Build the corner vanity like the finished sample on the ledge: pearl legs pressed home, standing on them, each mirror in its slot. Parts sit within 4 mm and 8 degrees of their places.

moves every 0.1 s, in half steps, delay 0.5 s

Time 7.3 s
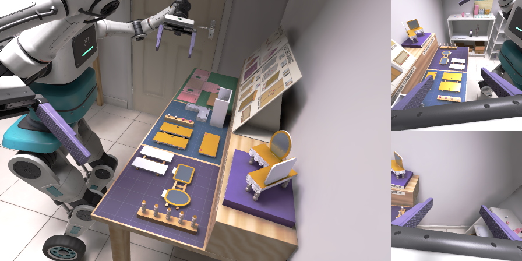C536 R457571299577543452457478412128e448523390 L487583490496555417400494501128e433588571

hold
B501500495
B502500483
B504500468
R498502498 B507500454
L501500496 B508499442
R500500498 B509499434
R498500496 B510500431
B510500433
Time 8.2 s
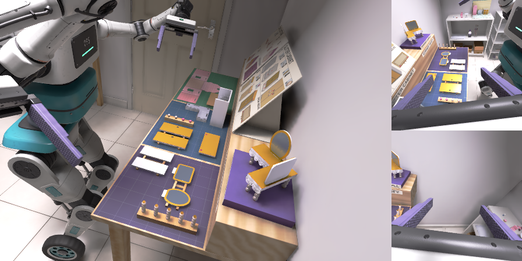C536 R452571297575543449454478414128e447523389 L489583486493555417400494504128e436588570

B508499438
B507499447
R500500500 B506500459
L500500502 B504500474
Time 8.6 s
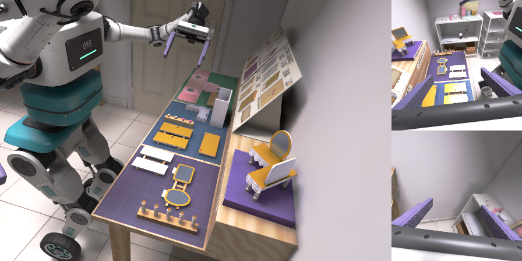C536 R430571286566543438441478422128e439522377 L497583467480555419402494520128e460588557

B501500489
R502500502 L499500504
hold
hold
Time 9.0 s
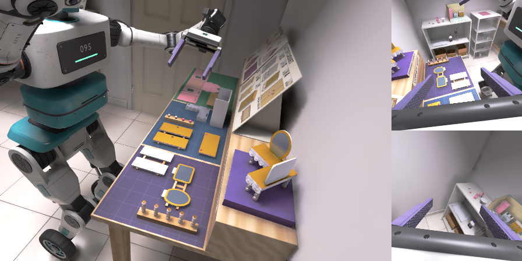C536 R400571278552543426426479436128e428522366 L502583442464556425409494540128e483588539

hold
hold
hold
hold
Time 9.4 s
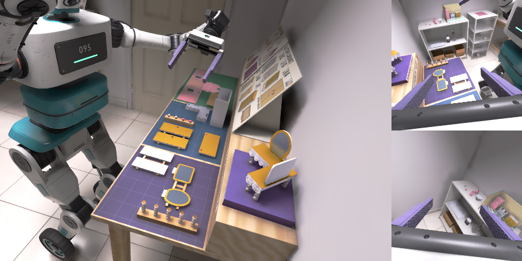C536 R395571278550543424424479438128e425523364 L502583438461556426410494543128e488588535

R497498488499506510460 L503510510502494502460
R491494473497512523460 L506520519506486501460
R485488458495520537460 L511524525506482501460
R477484444494528551500 L509524525506482503500
R473480429490536564460 L512528529509480505460
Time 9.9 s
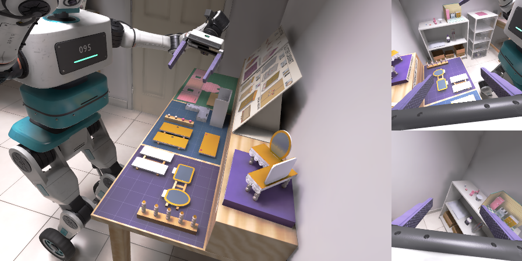C536 R396571278550543424424478438128e426523364 L502583439461555426410494543128e488588535

R472472419485542572460e564624512 L514532532509476505467
R472464419480546577460e551636502 L512536535510476503500
R477456426474548578471e535650488 L513536537510476503500
R496454452465542573500 L512532535511476505500
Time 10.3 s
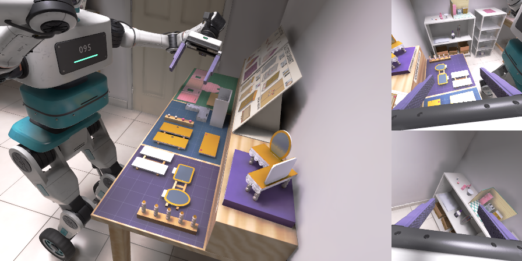C536 R393569271531550419424461448105e433529367 L504587443469558425406492532113e484588540

R515454478456534570500 L510530531509478505500
R531456502452526569500 L510530531508480503500
R541462519452518565500e456684506 L512528531508480503500
R550466532453512562500e434670504 L510526529508480503500
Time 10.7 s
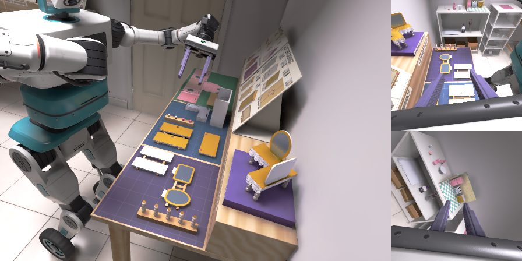C536 R386562254477542412446420476026e446555369 L507595450480563425402487515070e477587550

R560468543452510565500e404666492 L510530531508480503500
R569468550448510569500e371656472 L510532533508478503500
R578470557445512574500e336638446 L512534535508476503500
R587476566439514574500e315604425 L513534539510476503500
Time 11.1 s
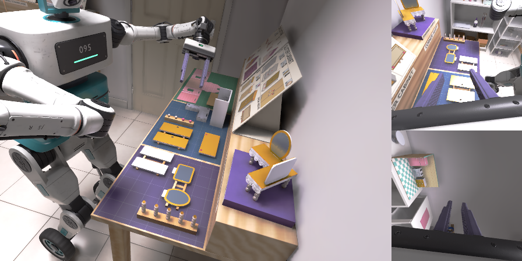C536 R391553251446493416493401513026e447592368 L509601457491567426401484497070e469583558

R592486575434512571500e318560416 L511534539511476505500
R595496581434512569500 L513536539511474505500
R595506583432512567500 L513536541510474503500
R597516582430510565500 L511536541510474503500
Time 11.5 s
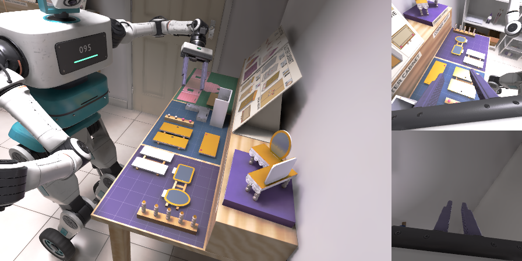C536 R405546260457440433541421545026e427627367 L512608464502572430404482479070e461578563

R595528583427510564500 L511534539511476505500
R593540583425508562500 L513534539511476505500
R591550581425506560500 L511536541511474505500
R584558576427506558500 L511536541510474503500
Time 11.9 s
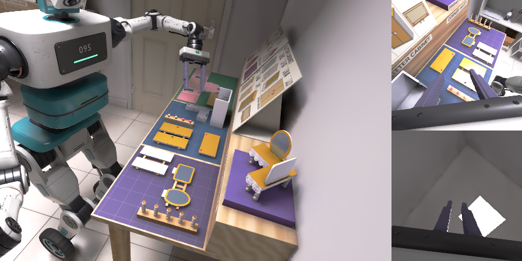C536 R425545276496404474574479564026e391642351 L515616473512577437410482460070e454572567

R577568569424504556500 L511536541510474503500
R571578564422502556500 L511536541511474505500
R564588556420502556500 L511534541511474505500
R557594549418502557500 L509534541510476503500
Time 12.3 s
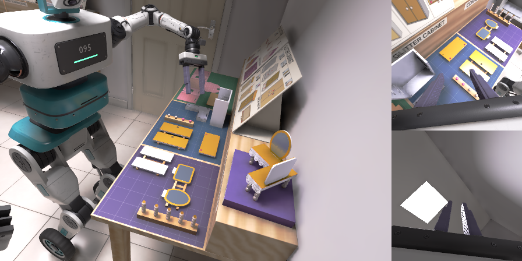C536 R446552294541412524571548552026e370632333 L517624481521582447420483442070e449567569

R545596541418502557500 L509534541510476503500
R534598532418500555500 L509536541511474505500
R521598524416502555500 L509536541511474505500
R508594515414506553500 L509534541510474503500
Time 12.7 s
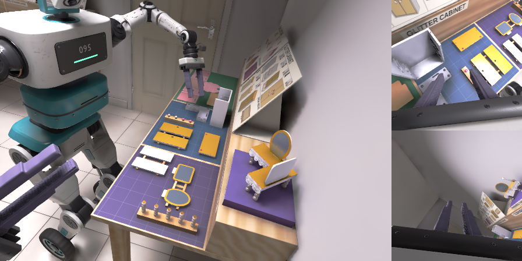C536 R463569309570462560541591509026e362613319 L520632490528586458434486426070e446563569

R496586502415512549500 L509534541510474503500
R489578491420516540500 L509534539511476505500
R486566484425516532500 L509528535508480503500
R487552479433514525500 L506522530506482501500
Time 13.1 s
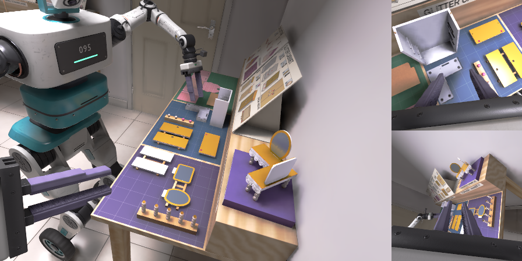C536 R472590317571532562503587452026e362595312 L522639500532590471450490414070e446562569

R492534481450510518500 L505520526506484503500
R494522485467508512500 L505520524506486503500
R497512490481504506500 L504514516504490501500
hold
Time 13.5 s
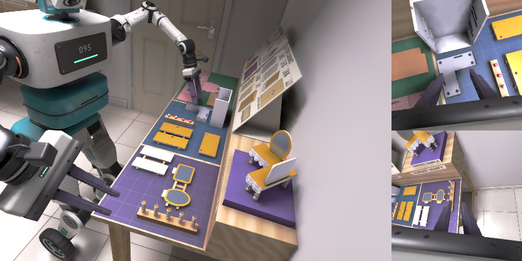C536 R471609317555582519473539412026e366587310 L524647508534593484467496406070e448563569

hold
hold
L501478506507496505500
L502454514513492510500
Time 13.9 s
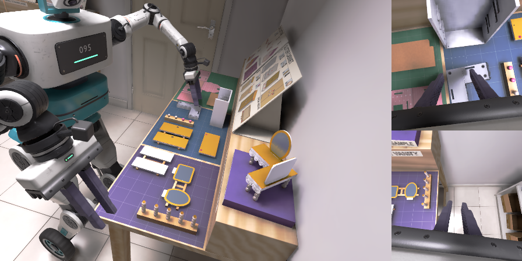C536 R469616314544588486463503407026e372587310 L525651514533594492478499402070e450565568

L502432518518488514500
L499416522523484519500
L491406527523482523500
L485408526521484522500e565562459
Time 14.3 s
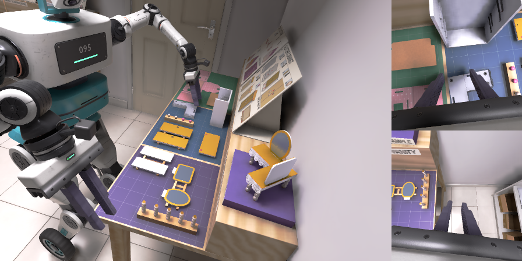C536 R469616314544588484463502407026e372587310 L525651514533594493480500402070e450566568

L484436516514490516500
L487466508507496509500
L489480505503498506500e511496493
L488482503503498506500e508482497
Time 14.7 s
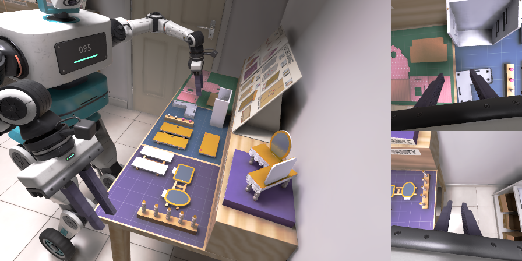C536 R469616314544588484463502407026e372587310 L525635519521597510489512401070e456574566

L490482503503498506500e502480502
L490482503502498504500e502476502
Re500498500 L489482505502498504500e498472502
Re502500500 L489482505503498506500e498470502
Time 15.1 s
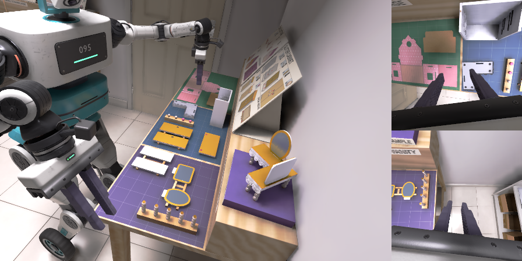C536 R469616314544588485463502407026e372587310 L522623522510598518493519402069e465582560

Re502502500 L491482505e498470500
L489482505501498504500e494476501
L484490504499498504500e490486503
L482496502e487494506
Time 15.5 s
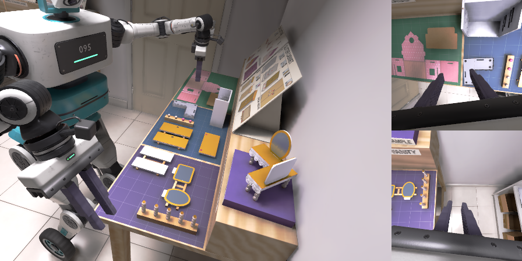C536 R469616314544588485463502407026e372587310 L519618523506598520494521402069e466578560

L482498500496500501500e487500508
L480498499e483500508
L480498501496500502500
L480496503
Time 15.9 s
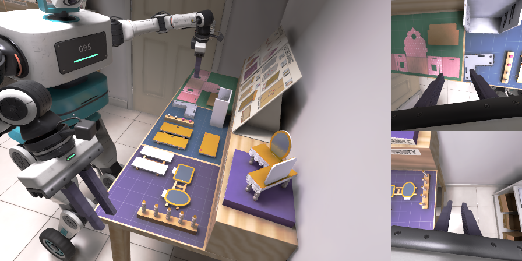C536 R469616314544588485463502407026e372587310 L517615524503598521495521402069e465572561

L480498503498500502500
L482498502496500501500e487502508
L482504500496502499500e481504510
L479540495491506491500e457528524
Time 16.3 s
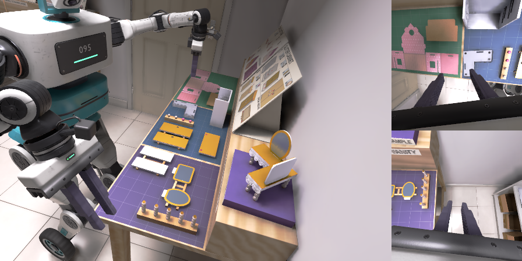C536 R469616314544588485464502407026e372588310 L512614524502598519495519402069e462571563

L478580487484508484500
Re502504502 L488598485481508478500e425582526
L500600486485510474500
L509618475482512470500
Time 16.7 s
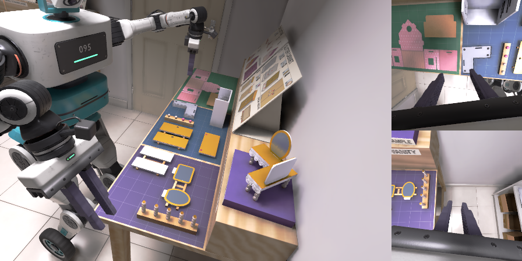C536 R469616314544588485463502407026e372587310 L508614524502599517495517402069e459572564

L507610475485510474500
L506576487489506479500e436538504
L507552493492504485500e452520504
L506530497495502491500
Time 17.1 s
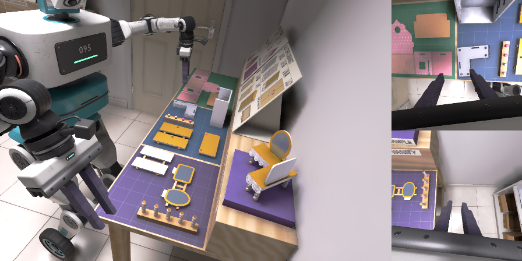C536 R469616314544588485463502407026e373588310 L505628523514599508492509401070e447579570

hold
hold
hold
L496516502e500490500
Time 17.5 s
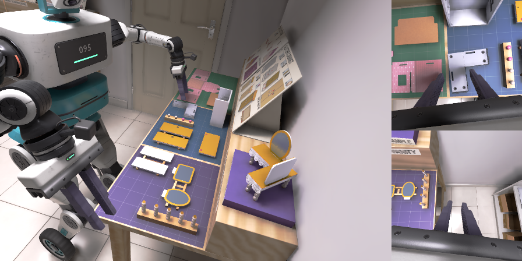C536 R469616314544588485463502407026e373588310 L507649518531595496486501401069e432593572

L496530502e501476504
L498532500e506472503
L500530500e508474503
L500528500500500500500e508478503
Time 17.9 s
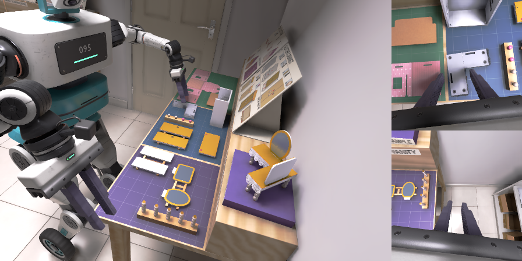C536 R469616314544588485463502407026e373588310 L507652518534594495485500401069e428594572

L500524500e508486501
L500514500
L498504500
hold
